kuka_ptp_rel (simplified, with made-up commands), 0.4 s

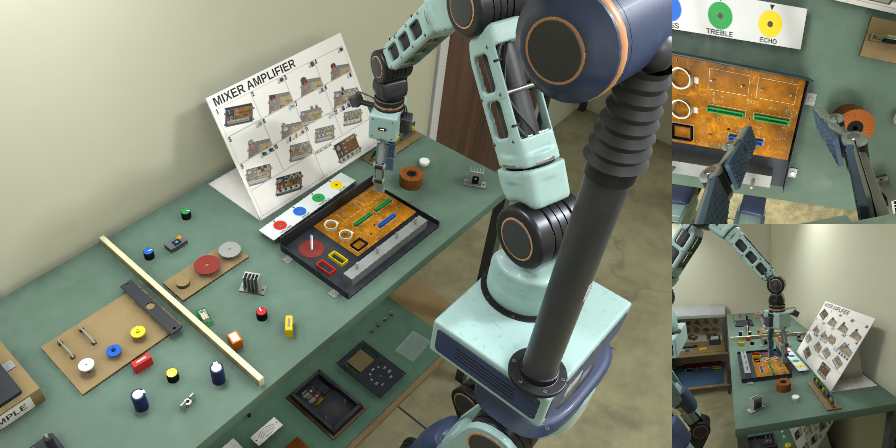R joints 17 32 -3 106 2 42 -47, 482 -154 942, 0 0 -100, 44 -90 0, 73. Torso joints 397. Base. Camera -274 790 1904, 51 -53 -68, -72 -70 1

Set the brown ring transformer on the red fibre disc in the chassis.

PTP_REL {A1 8.56, A2 4.83, A3 -1.29, A4 -7.35, A5 1.64, A6 2.52, A7 -5.29}
GRIP(73.1)
